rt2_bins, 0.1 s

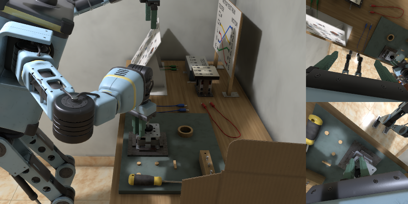R 381 -317 98, 1 0 -100, -63 78 0, 16. L 482 46 376, 0 0 -100, 0 -100 0, 110. Base. Camera 232 -1248 734, 18 86 -48, 98 -19 3

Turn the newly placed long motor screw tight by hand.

0 128 128 128 128 128 128 218 128 128 128 128 128 128 0 128 128 128
